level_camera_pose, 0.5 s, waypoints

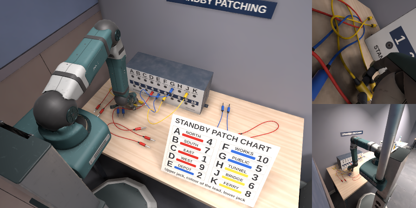R -167 960 811, 21 98 3, 6 -4 100, 2, tips 17 34 106, 22 57 107, 7 44 64. Base. Camera 963, -3 76 65, 100 5 0
R458740453521598503506496600002t500500500i500500500m500500500 B500500500

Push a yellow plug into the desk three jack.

R451717442519598495502505600000t502509496i499490496m500501499
